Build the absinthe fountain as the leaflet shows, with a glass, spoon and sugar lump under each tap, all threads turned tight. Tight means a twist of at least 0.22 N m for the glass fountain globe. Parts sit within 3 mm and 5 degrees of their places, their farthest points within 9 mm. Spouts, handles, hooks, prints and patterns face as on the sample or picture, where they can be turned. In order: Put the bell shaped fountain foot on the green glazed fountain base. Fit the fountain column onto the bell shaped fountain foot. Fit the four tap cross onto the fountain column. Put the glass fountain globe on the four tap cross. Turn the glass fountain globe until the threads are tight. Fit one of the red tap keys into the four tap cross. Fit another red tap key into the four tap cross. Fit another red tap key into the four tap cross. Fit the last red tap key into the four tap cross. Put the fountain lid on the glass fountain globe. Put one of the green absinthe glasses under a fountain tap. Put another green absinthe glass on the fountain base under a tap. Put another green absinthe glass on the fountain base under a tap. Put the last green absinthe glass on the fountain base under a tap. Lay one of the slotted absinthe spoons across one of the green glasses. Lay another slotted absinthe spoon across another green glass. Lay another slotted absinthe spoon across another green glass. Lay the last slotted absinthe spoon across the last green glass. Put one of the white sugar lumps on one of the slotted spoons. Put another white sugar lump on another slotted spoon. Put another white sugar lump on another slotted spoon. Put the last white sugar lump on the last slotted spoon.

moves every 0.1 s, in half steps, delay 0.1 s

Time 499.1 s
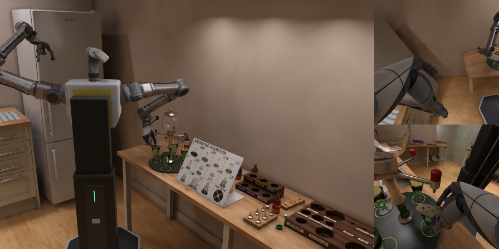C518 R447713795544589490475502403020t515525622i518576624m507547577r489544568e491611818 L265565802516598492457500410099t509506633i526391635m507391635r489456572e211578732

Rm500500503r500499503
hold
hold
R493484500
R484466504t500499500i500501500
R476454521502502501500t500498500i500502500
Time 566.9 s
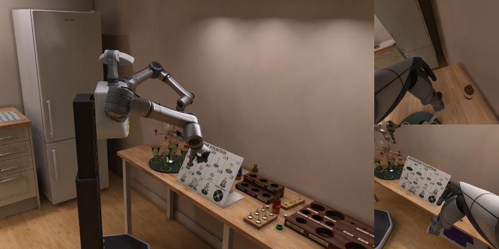C518 R514663613477595519568501573020t516526622i517576624m507547580r489543571e434576560 L485683847519595523577500436020t515475623i517424623m507453580r489456571e440584846

B493507518
hold
hold
hold
hold
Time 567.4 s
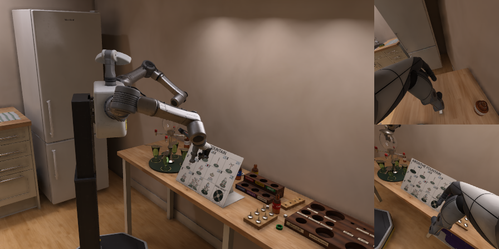C518 R516664620476595519564501576020t516526622i517576624m507547580r489543571e439576567 L475683853518595525580501440020t515475623i517424623m507453580r489456571e427584852

hold
hold
hold
hold
hold
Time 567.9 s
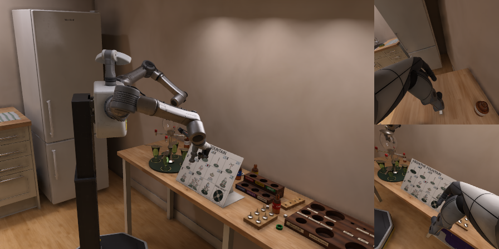C518 R515663621477595519565501576020t516526622i517576624m507547580r489543571e439576567 L475683854518595525580501440020t515475623i517424623m507453580r489456571e427584852

Li500498502
Lt499506506i499491508
Lt496518511i498478512
Lt494529510i499470508
Lt495526504i500476502
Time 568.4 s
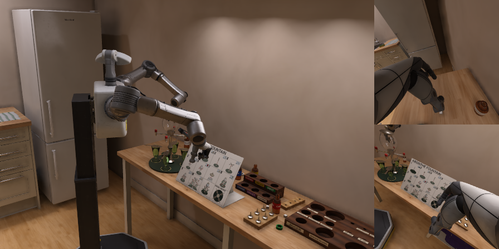C518 R515663620477595519565501576020t516526622i517576624m507547580r489543571e439576567 L475683853518595525580501440041t513487632i515406635m507453580r489456571e427584852

hold
Lt499508498
Li501499500
hold
L502504500500502500500t501494501i500503501
